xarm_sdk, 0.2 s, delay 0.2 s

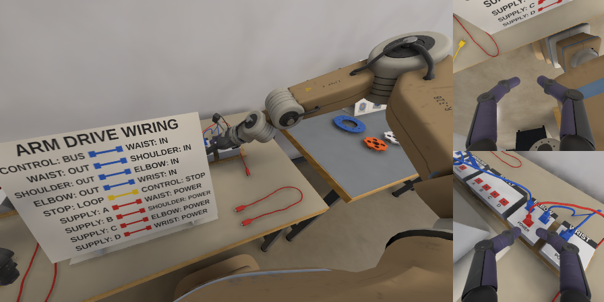R 508 -90 942, 58 48 -66, 65 -76 2, 24, tips 0 -20 146, 0 20 146. L 213 263 1084, -22 3 -98, -30 -95 4, 28, tips 0 23 146, 0 -22 147. Base. Head -18 46. Camera 100 -25 1334, 66 -21 -72, -31 -95 0
right.set_servo_cartesian([507.8, -89.8, 941.5, 177.9, -48.8, 42.3])
right.set_gripper_position(161)
right.move_thumb(0.0, -20.5, 145.8)
right.move_index(0.0, 20.1, 146.1)
left.set_servo_cartesian([212.9, 262.6, 1083.8, 177.7, 12.6, -17.9])
left.set_gripper_position(189)
left.move_thumb(0.0, 22.7, 146.1)
left.move_index(0.0, -21.9, 146.6)
base.move(0.0, 0.0, 0.0)
head.move(-18.0, 46.1)

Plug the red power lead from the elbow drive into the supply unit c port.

right.set_servo_cartesian([502.9, -99.4, 940.0, 181.5, -46.5, 37.8])
right.set_gripper_position(169)
right.move_thumb(0.0, -21.3, 145.8)
right.move_index(0.0, 21.1, 146.1)
left.set_servo_cartesian([213.6, 262.9, 1083.4, 177.8, 12.7, -17.9])
left.set_gripper_position(195)
left.move_thumb(0.0, 23.5, 146.4)
left.move_index(0.0, -22.3, 146.9)
